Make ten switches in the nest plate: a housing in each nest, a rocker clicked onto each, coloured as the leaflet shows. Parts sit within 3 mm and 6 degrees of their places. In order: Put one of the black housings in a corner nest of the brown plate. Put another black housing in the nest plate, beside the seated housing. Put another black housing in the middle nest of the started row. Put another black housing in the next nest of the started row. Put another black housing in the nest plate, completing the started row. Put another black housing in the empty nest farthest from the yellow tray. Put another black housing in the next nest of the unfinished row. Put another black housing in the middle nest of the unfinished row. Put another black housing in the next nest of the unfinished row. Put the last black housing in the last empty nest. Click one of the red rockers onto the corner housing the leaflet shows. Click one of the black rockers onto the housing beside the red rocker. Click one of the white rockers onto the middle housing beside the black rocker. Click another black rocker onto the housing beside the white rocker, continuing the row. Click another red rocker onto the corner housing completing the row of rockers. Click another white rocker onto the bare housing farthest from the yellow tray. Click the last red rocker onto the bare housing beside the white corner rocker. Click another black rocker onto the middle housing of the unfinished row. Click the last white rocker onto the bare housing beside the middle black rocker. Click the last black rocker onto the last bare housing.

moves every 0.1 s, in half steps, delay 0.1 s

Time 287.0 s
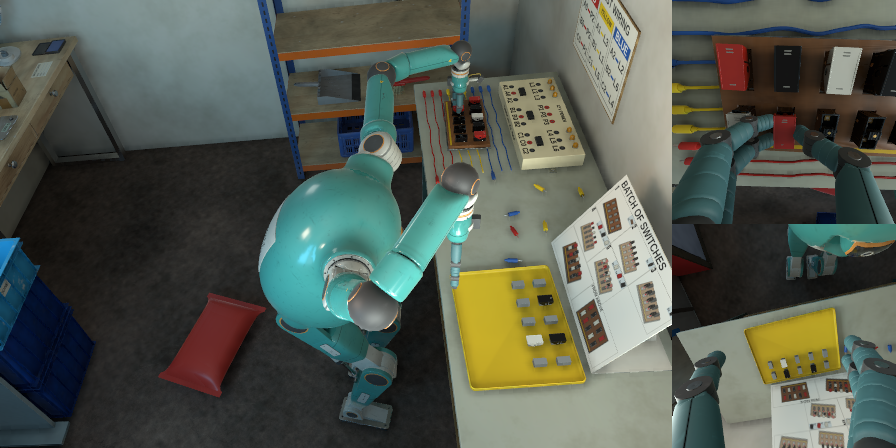C547 R538756454501600500518500598126t500425646i512574647m488574647e492723401 L576828680500600504492504400017t500517644i512483646m488484646e507766648

L500520500
L498520501
L498520501t500472485i500523490
L500516500
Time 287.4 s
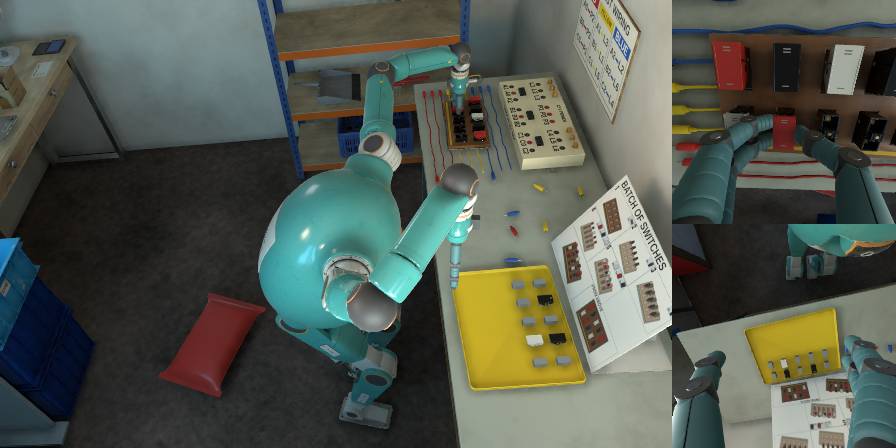C547 R538757453501600500518500598126t500425646i512574647m488574647e492723401 L575829680501600504492504400016t500517644i512483646m488484646e507765648

L500508500
L500500500
L500494500498500501500e501506502
L500490500
L500488500
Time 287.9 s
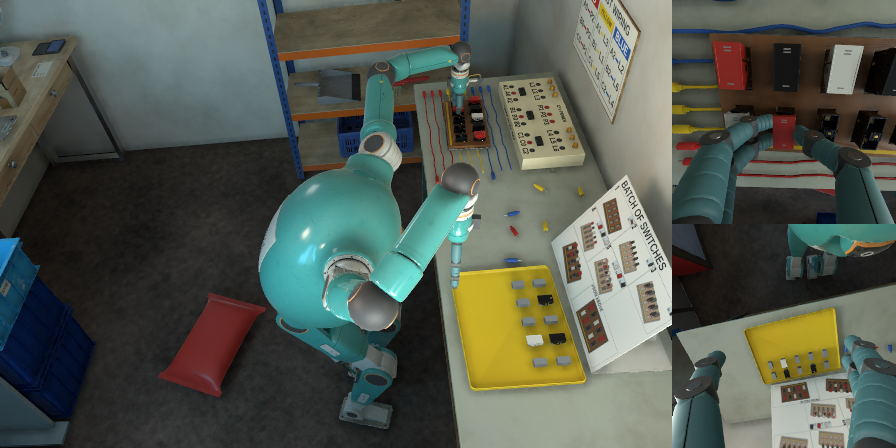C547 R538756454501600500518500598126t500425646i512574647m488574647e492723401 L576828680500600503492503400017t500517644i512483646m488484646e507766648

hold
hold
hold
hold
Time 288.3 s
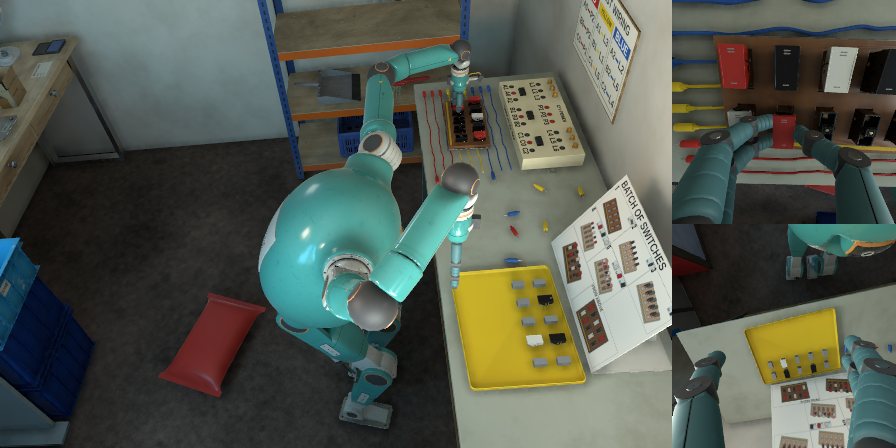C547 R538756454501600500518500598126t500425646i512574647m488574647e492723401 L575827680500600503492503400017t500517644i512483646m488484646e507766648

hold
L500504500
L500508500t500478490i500518493m500518493
L500508500t500492497i500506498m500507498
L500506500t500501500i500499500m500499500
L500504500t500502500i500498500m500498500
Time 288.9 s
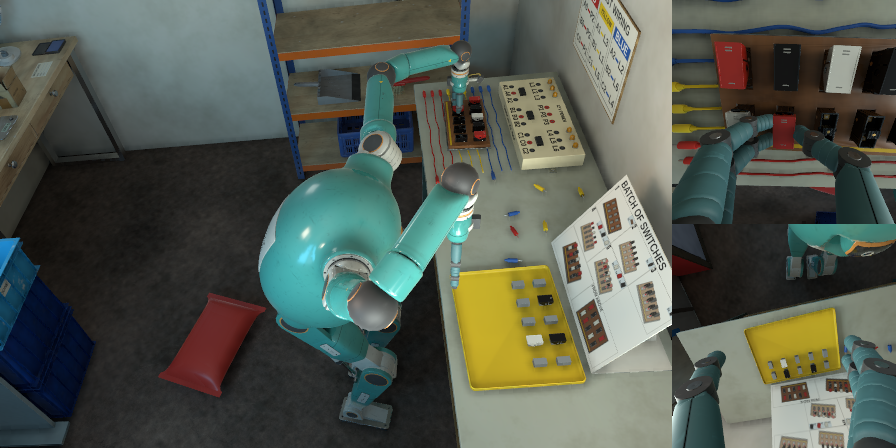C547 R538756454501600500518500598126t500425646i512574647m488574647e492723401 L575828680500600503492503400017t500517644i512483646m488483646e507766648

Lt500503500i500497500m500497500
Lt500503500i500496500m500496500
Lt500507500i500494500m500493500
Lt500505501
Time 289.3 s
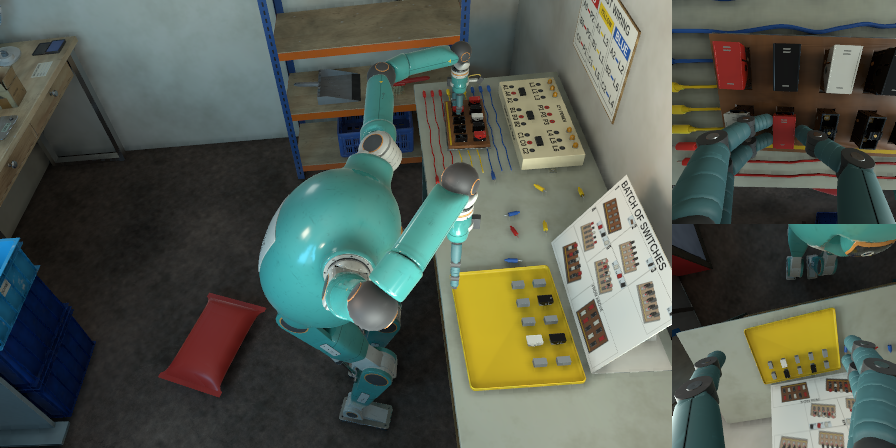C547 R538756454501600500518500598126t500425646i512574647m488574647e492723401 L575829680500600503492503400024t500521645i512479646m488480647e507766648

Lt500502501i500499500m500498500
L500494500t500502501i500498500m500498500
L500486500
L501472497
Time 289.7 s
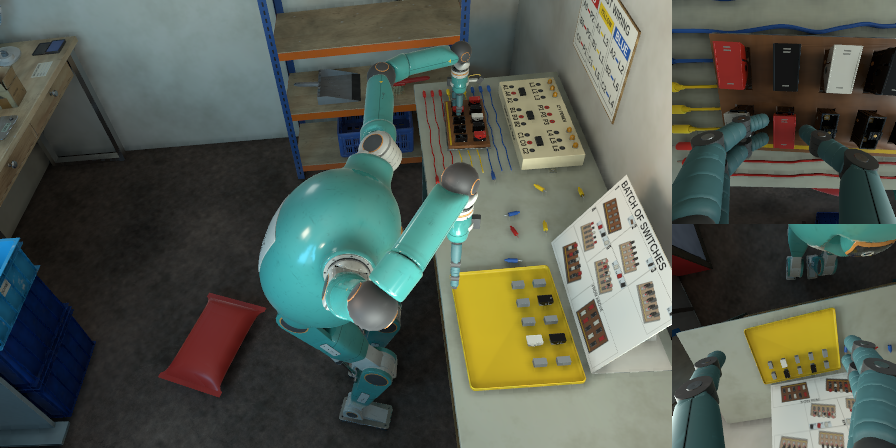C547 R538756454501600500518500598126t500425646i512574647m488574647e492723401 L575828680500600503492503400033t500525645i512476646m488475647e507766648

L502456495
L504456473
L507470444e492504502
L513486415e487510502
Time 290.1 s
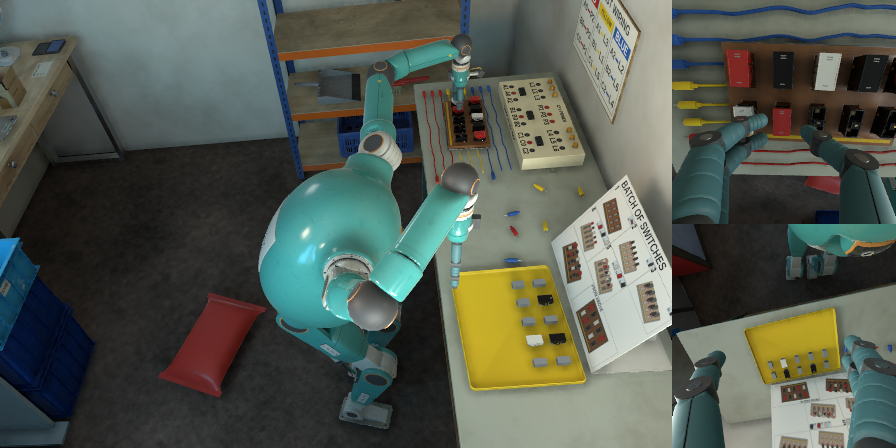C547 R538756454501600500518500598126t500425646i512574647m488574647e492723401 L576820678501600503492503400035t500527646i512474646m488474647e506765648

L516496391498498501500e494504501
L518500376e500500500
L518500369498498501500e511496499
L518500369e523490497
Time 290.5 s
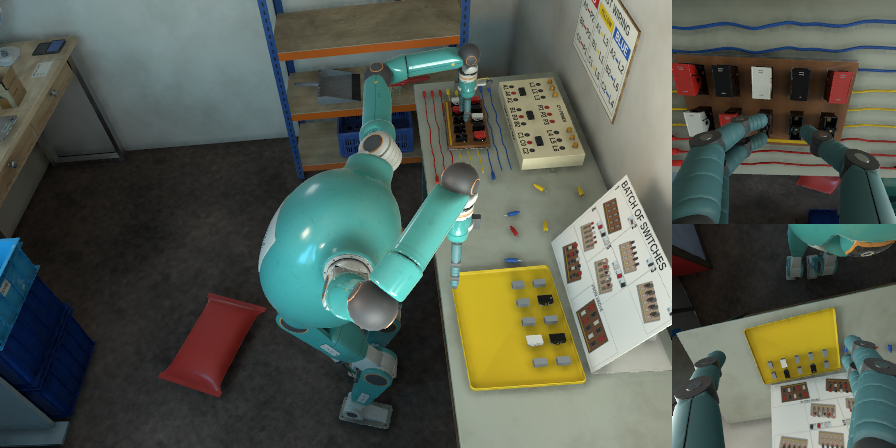C547 R538756454501600500518500598126t500425646i512574647m488574647e492723401 L579819656500600504493504400035t500527646i512474646m488474647e505766648

L517502370e529490496
L518502372496498502500e542490494
L519500371
L519500371497498499500
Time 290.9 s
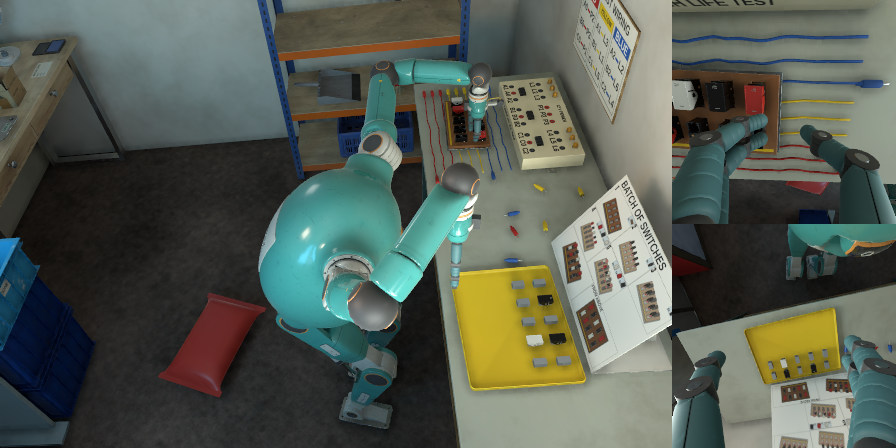C547 R538756454501600500518500598126t500425646i512574647m488574647e492723401 L583819628500600503494503400035t500527646i512474646m488474647e511764647

L518500369
L517500370498498501500
L519500371
L519500371497498499500
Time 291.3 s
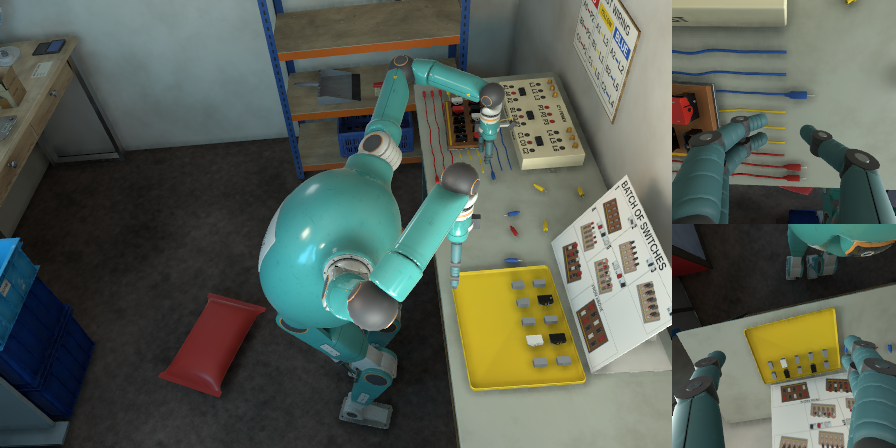C547 R538756454501600500518500598126t500425646i512574647m488574647e492723401 L587819597500600503495503400035t500527646i512474646m488474647e531756640

L517500370e589466441
L517500370e590464429
L519500371498498501500e588466421
L519500371e583472412
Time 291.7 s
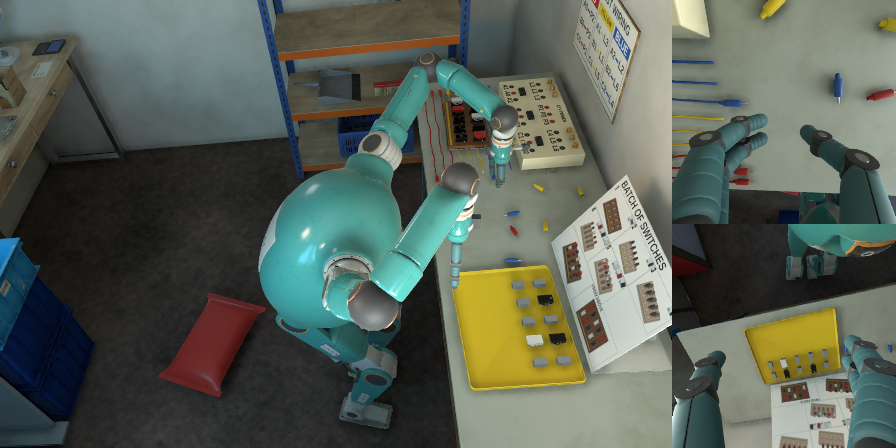C547 R538756454501600500518500598126t500425646i512574647m488574647e492723401 L591819573500600503496503400035t500527646i512474646m488474647e546750630

L518500372497498499500e576478407
L518500372e568480400
L518500372
L518500372498498501500
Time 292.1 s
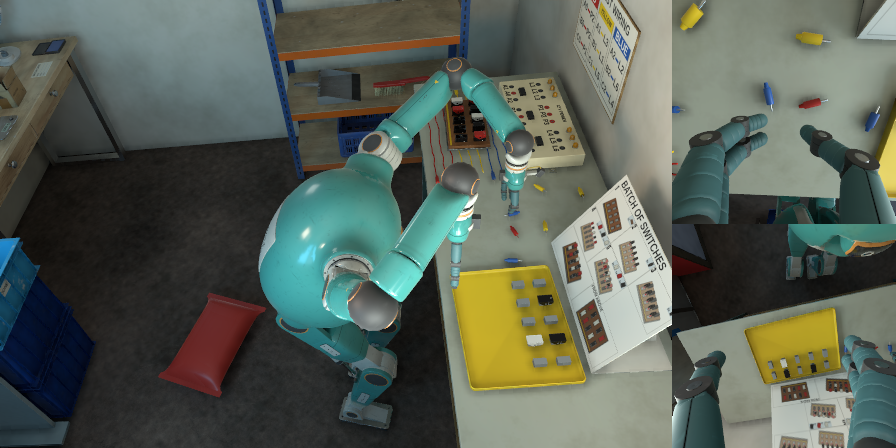C547 R538756454501600500518500598126t500425646i512574647m488574647e492723401 L595819545500600502497502400035t500527646i512474646m488474647e563745610

L517500370497498499500
L517500370e537502384
L518500372e527502381
L518500372497498499500e519510380
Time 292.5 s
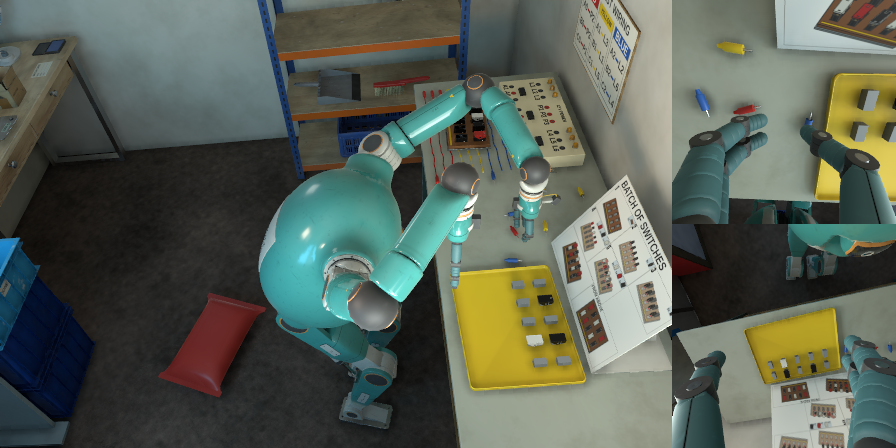C547 R538756454501600500518500598126t500425646i512574647m488574647e492723401 L598819517500600501498501400035t500527646i512474646m488474647e574745585

L518500372e511518377
L517500375e502524377
L517500379e493528376
L513508399499498498500
